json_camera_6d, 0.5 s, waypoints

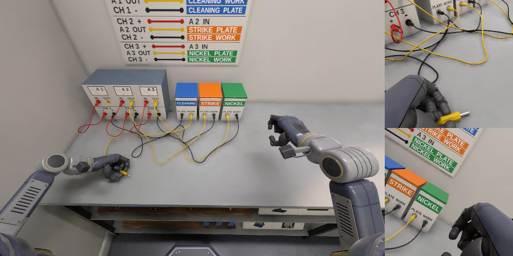R 273 19 542, -15 26 95, 0 -96 27, 10, tips 18 29 106, 17 65 108, 6 43 74, -10 40 66, -22 40 59. L -278 190 632, 44 75 50, -39 66 -64, 1, tips 18 -34 106, 19 -57 107, 7 -44 72, -10 -40 64, -21 -40 58. Base. Head 0 46. Camera 581, 0 -70 -72
{"right": {"position": [0.273, 0.019, 0.542], "rotation": [-0.988, -0.041, -0.146, 0.000, -0.964, 0.267], "gripper": 0.010, "thumb": [0.018, 0.029, 0.106], "index": [0.017, 0.065, 0.108], "middle": [0.006, 0.043, 0.074], "ring": [-0.010, 0.040, 0.066], "little": [-0.022, 0.040, 0.059]}, "left": {"position": [-0.278, 0.190, 0.632], "rotation": [0.806, -0.090, -0.585, -0.392, 0.660, -0.641], "gripper": 0.001, "thumb": [0.018, -0.034, 0.106], "index": [0.019, -0.057, 0.107], "middle": [0.007, -0.044, 0.072], "ring": [-0.010, -0.040, 0.064], "little": [-0.021, -0.040, 0.058]}, "base": [0.000, 0.000, 0.000], "head": [-0.001, 0.799]}

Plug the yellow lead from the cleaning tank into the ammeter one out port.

{"right": {"position": [0.273, 0.019, 0.543], "rotation": [-0.988, -0.042, -0.146, 0.001, -0.962, 0.274], "gripper": 0.010, "thumb": [0.018, 0.029, 0.106], "index": [0.017, 0.065, 0.108], "middle": [0.006, 0.044, 0.073], "ring": [-0.010, 0.040, 0.065], "little": [-0.021, 0.040, 0.059]}, "left": {"position": [-0.278, 0.192, 0.633], "rotation": [0.807, -0.089, -0.584, -0.393, 0.657, -0.643], "gripper": 0.000, "thumb": [0.018, -0.039, 0.103], "index": [0.020, -0.052, 0.105], "middle": [0.007, -0.044, 0.066], "ring": [-0.010, -0.040, 0.058], "little": [-0.021, -0.040, 0.054]}, "base": [0.000, 0.000, 0.000], "head": [-0.001, 0.801]}
